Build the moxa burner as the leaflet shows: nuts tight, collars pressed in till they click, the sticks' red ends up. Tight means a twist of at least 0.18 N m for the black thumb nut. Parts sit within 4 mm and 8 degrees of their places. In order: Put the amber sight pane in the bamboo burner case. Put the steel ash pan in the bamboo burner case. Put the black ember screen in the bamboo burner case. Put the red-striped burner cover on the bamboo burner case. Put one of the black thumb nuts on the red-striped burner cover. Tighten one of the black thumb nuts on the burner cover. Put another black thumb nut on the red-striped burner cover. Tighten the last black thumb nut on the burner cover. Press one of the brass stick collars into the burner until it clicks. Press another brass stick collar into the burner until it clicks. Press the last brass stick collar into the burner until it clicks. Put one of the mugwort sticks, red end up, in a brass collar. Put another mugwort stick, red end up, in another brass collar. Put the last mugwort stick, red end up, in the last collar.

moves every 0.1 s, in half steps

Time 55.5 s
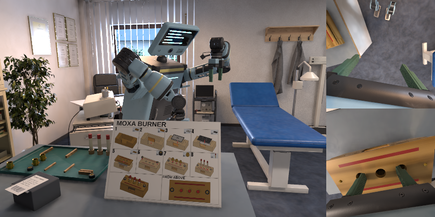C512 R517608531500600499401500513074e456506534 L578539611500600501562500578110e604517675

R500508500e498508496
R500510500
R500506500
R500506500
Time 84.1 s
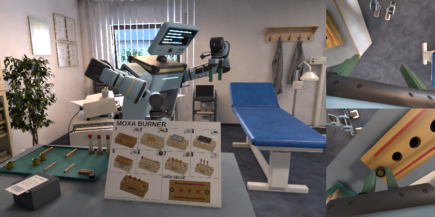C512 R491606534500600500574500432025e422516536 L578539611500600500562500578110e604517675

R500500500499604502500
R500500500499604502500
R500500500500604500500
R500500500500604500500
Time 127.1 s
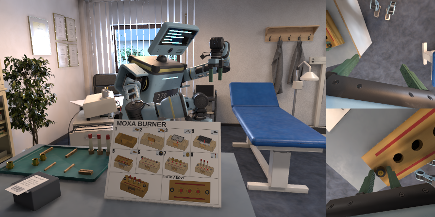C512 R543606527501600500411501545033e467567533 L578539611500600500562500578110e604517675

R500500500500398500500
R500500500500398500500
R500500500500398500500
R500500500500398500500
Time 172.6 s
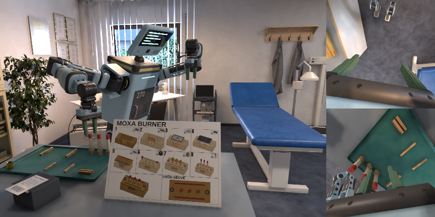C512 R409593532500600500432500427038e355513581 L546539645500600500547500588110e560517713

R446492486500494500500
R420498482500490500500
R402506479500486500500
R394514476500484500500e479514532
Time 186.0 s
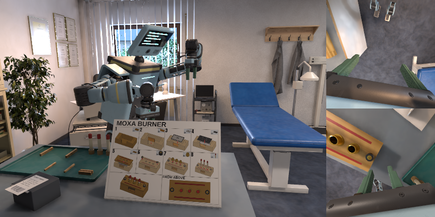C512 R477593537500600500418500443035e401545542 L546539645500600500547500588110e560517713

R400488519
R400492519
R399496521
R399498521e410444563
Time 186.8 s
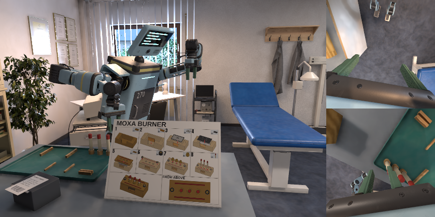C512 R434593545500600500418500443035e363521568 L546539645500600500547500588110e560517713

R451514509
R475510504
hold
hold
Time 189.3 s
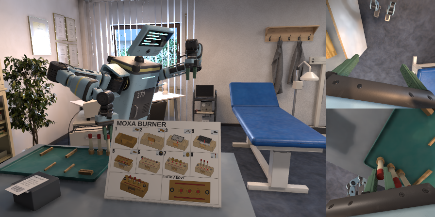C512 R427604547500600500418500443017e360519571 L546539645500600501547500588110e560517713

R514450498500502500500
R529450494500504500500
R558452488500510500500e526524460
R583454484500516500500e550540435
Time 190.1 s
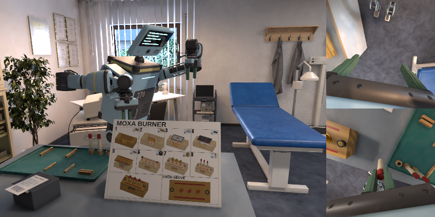C512 R456584542500600500408500460017e380532551 L546539645500600501547500588110e560517713

R606474480500522500500
R608476480498524499500
R610478481498524499500
R609480482498522499500e622534477
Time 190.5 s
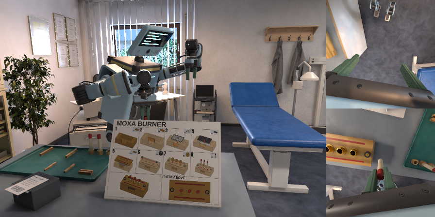C512 R480578538500600501403500477017e406546541 L546539645500600501547499588110e560517713

R607484481500522500500e614506486
R608488480498522499500e606482493
R608492480498522499500e603474500
R608494480498520499500e603470508
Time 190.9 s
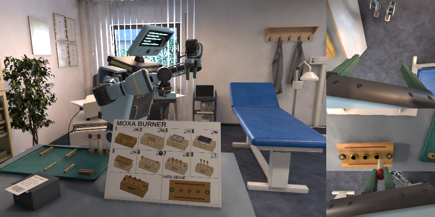C512 R503575534500600501400500494016e430544540 L546539645500600501547499588110e560517713

R608502480498520499500e603474515
R604508479498518499500e601484524
R584512482497514498500
R558514488497508498500
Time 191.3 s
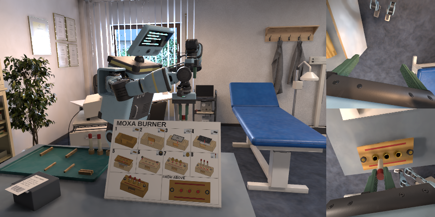C512 R525576531500600501400500507016e452540545 L546539645500600500547500588110e560517713

R529512491498504499500
hold
hold
hold
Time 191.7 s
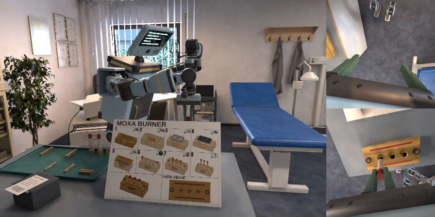C512 R529577530500600500400500509017e456540546 L546539645500600500547500588110e560517713

R500502500
R500504500
R498508499
R497510498
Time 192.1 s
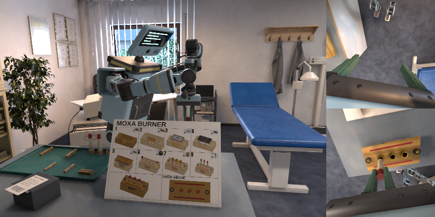C512 R529578530500600500400500509017e455541546 L546539645500600500547500588110e560517713

R498510499
R500512500
R500512500
R500510500
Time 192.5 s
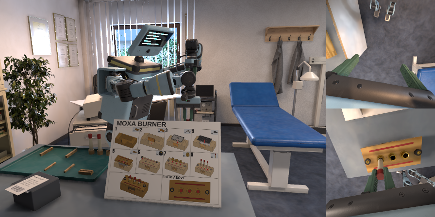C512 R529581530500600500400500509017e455542546 L546539645500600500547500588110e560517713

R500510500
R500510500499500502500
R500508500
R500504500500500500500
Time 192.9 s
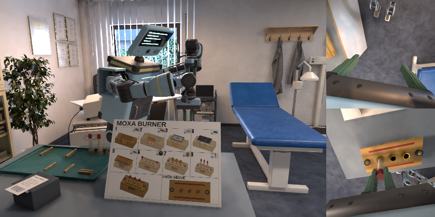C512 R529583530499600500400500509017e455543546 L546539645500600500547500588110e560517713

R500504500
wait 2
R500500500
hold
R500504500
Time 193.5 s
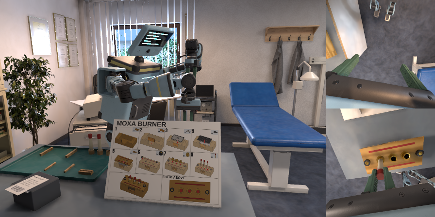C512 R529583530500600500400500509017e455543546 L546539645500600500547500588110e560517713

R500518500
R500536500
R499544502
R500544500
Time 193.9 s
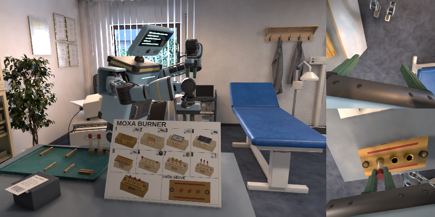C512 R529590530500600500400500509017e454546546 L546539645500600500547500588110e560517713

R500542500
R500538500
R498526499
R500514500
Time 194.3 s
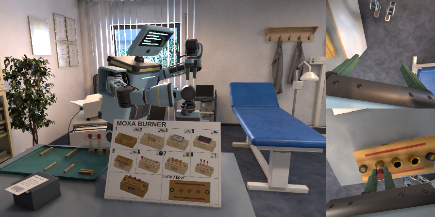C512 R529598530500600500400500509016e454549546 L546539645500600500547500588110e560517713

R500506500
hold
hold
R500502500500500500515
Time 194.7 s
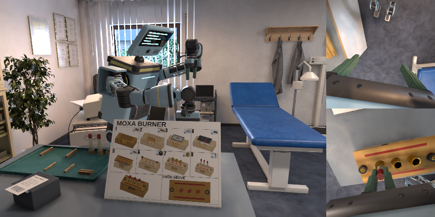C512 R529598530500600500400500509017e454550546 L546539645500600500547500588110e560517713

hold
hold
hold
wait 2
R500480500
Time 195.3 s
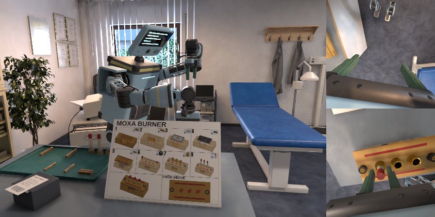C512 R529598530500600500400500509031e453550546 L546539645500600500547500588110e560517713

R497460500
R479452505500498500500
R457456508500494500500
R427466512500490500500
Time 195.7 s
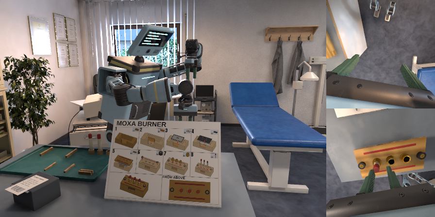C512 R524589531500600500400500507031e449547544 L546539645500600500547500588110e560517713

R407472517502486501500
R396480518502486501500
R394486520502484501503
R394490520502484501500
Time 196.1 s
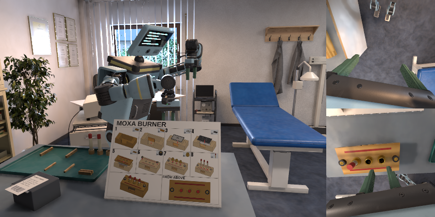C512 R502585534500600499400500496034e427545539 L546539645500600500547500588110e560517713

R393492519502484501500
R393496519502482501500
R393498519502482501500
R392502520502482501500
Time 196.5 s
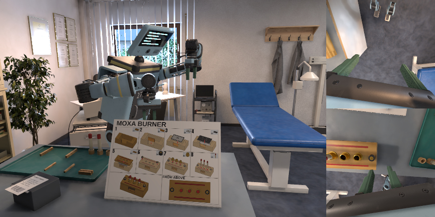C512 R479583538500600499401500483034e403542542 L546539645500600500547500588110e560517713

R394504520503482500500
R393506519503482500500
R393506519500482500500e395474557
R393510519500482500500
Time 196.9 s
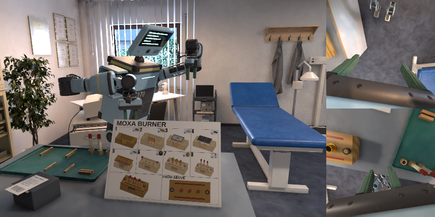C512 R455585542500600499405500470034e379535552 L546539645500600500547500588110e560517713

R394514520502484501500
R394516520502484501500
R396520518502484501500e419478589
R398526518500486500500e432486591
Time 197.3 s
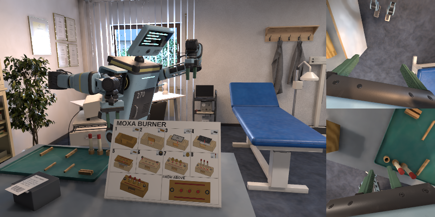C512 R432589546500600500409500458034e359530570 L546539645500600500547500588110e560517713

R407532517500486500500e441488588
R429534513500490500500e461490568
R453530508500494500500e478494544
R475518504e492498521
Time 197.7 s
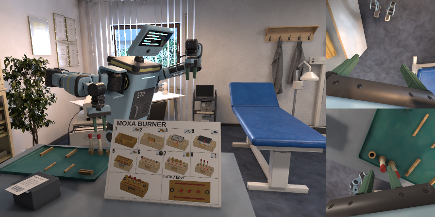C512 R416596549501600500413501451034e349528585 L546539645500600500547500588110e560517713

hold
hold
R500500500500498500500
R500500500
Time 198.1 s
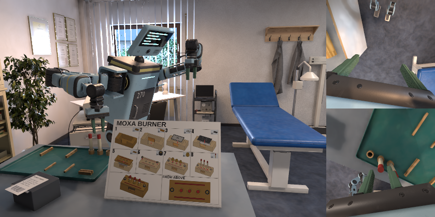C512 R415596549500600500413500450034e348528586 L546539645500600500547500588110e560517713

hold
R500502500
R499514502
R499526504
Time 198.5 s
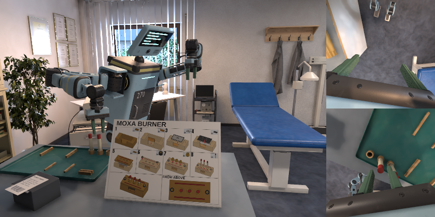C512 R415599549500600500413500450034e348528586 L546539645500600500547500588110e560517713

R499530504
R499528502
R500526500
R500522500
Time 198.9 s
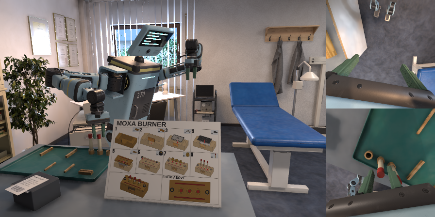C512 R415605550500600500413500450034e349528585 L546539645500600500547500588110e560517713

R500514500
hold
hold
hold
R500500500500500500477
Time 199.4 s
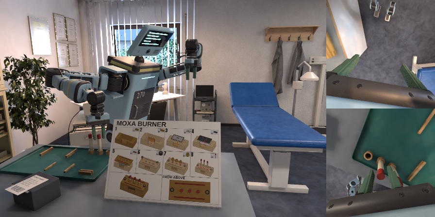C512 R415606550500600500413500450034e349528584 L546539645500600500547500588110e560517713

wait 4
R500500500500500500494
hold
hold
R500478500e495504506
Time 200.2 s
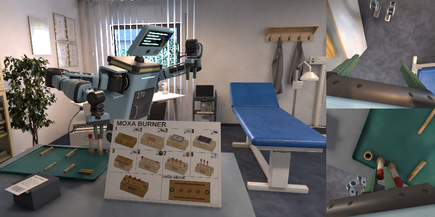C512 R415606550500600500413500450016e349528584 L546539645500600500547500588110e560517713

R503458500e495502511
R514452498500502500500e502500497
R532458493500504500500
R562460486500510500500
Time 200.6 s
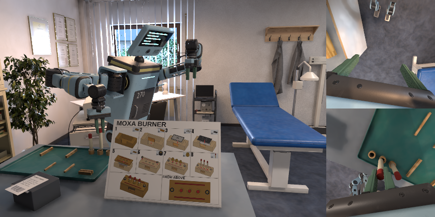C512 R418596549501600500413500451016e350528583 L546539645500600500547500588110e560517713

R587464482500514500500
R601466479500516500500e565518406
R604468482500518500500e578526406
R606468480500520500500e587528410
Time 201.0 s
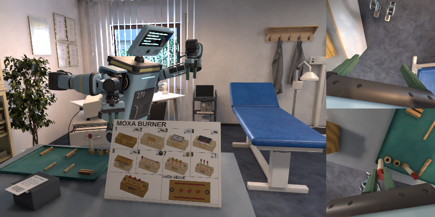C512 R439588545500600500407500462016e364532564 L546539645500600501547499588110e560517713

R604470479500520500500
R604472479500520500500
R606474480500520500500
R606476480498520499500
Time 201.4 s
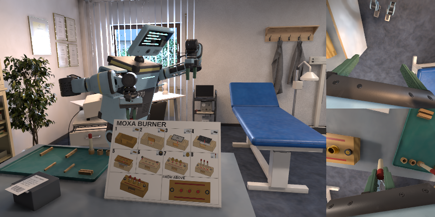C512 R462582541500600501403500477016e386537548 L546539645500600501547500588110e560517713

R606478480498520499500
R606480480500520500500
R606482480500518500500
R607486478498518499500e611504483
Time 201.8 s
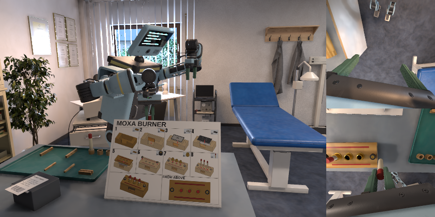C512 R485577537500600501400500492016e411542540 L546539645500600501547500588110e560517713

R607490478498518499500
R607494478498518499500
R601502479498516499500
R582510482498512499500
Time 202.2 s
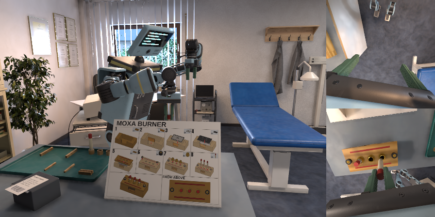C512 R509576533500600501400500505016e435542540 L546539645500600500547500588110e560517713

R557512487498508499500
R527508493
hold
R498500499498500499500
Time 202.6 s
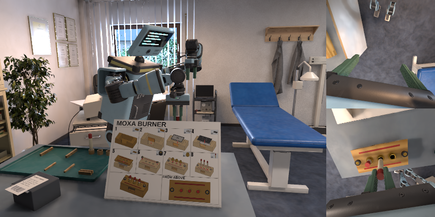C512 R516577531500600500400500509016e442543542 L546539645500600500547500588110e560517713

hold
R501502498
R500506500
R498508499
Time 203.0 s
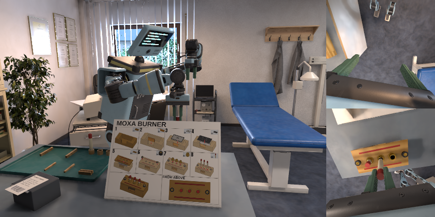C512 R516578531500600500400500509016e442543541 L546539645500600500547500588110e560517713

R498510499
R500510500
R500512500498500499500
R500510500
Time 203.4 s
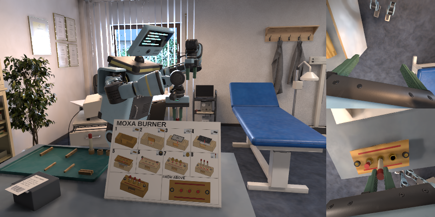C512 R516580531501600499400501509016e441544541 L546539645500600500547500588110e560517713

R499510502500500500500
R500510500
R500508500
R500506500
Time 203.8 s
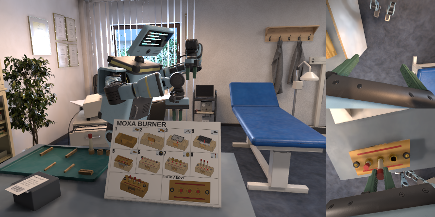C512 R516582531501600500400501509016e441545541 L546539645500600500547500588110e560517713

R500506500
R500506500
hold
hold
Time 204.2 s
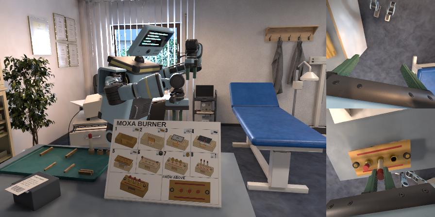C512 R516583531501600499400501509016e441545541 L546539645500600500547500588110e560517713

hold
R500518500
R500538500
R500546500
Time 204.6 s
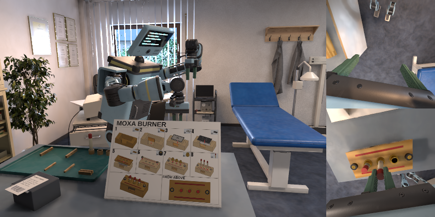C512 R516588531501600500400501509016e441547541 L546539645500600500547500588110e560517713

R500544500
R500542500
R497538500
R500526500
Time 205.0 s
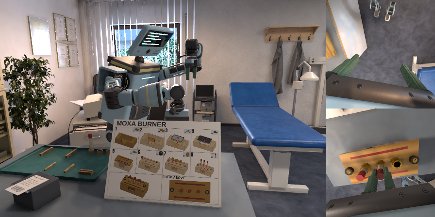C512 R516597531501600499400501509016e440550542 L546539645500600500547500588110e560517713

R500514500
R500506500
hold
hold
R500502500500500500515
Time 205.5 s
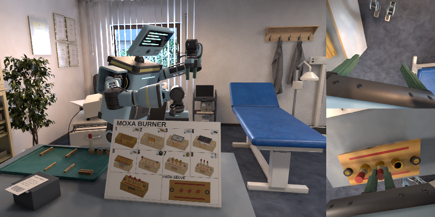C512 R516598531501600499400501509016e439551542 L546539645500600500547500588110e560517713

hold
hold
hold
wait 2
R500480500
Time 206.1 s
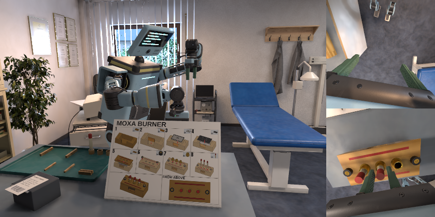C512 R516598531501600499400501509031e439551542 L546539645500600500547500588110e560517713

R497460500
R479452505
R456458510
R427464512
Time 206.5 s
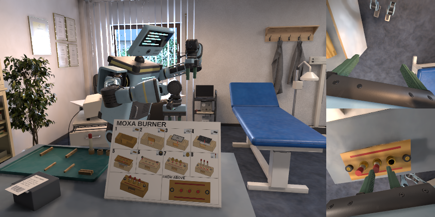C512 R511589532501600499400501509031e435548540 L546539645500600500547500588110e560517713

R407472517
R397480520
R394484520502500501503
R394490520
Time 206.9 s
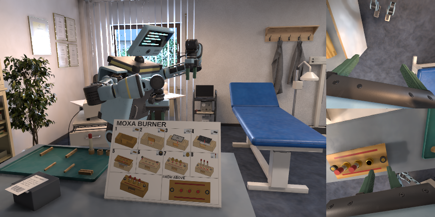C512 R490584536501600499400501509034e414545540 L546539645500600500547500588110e560517713

R392492520
R392496520
R393498522
R393502522
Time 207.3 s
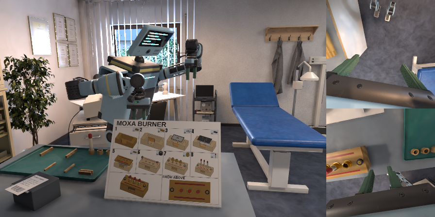C512 R466583540501600499400501509034e389539546 L546539645500600500547500588110e560517713

R394502520e396470558
R393504519
R394508520502500501500
R394512520e412474585
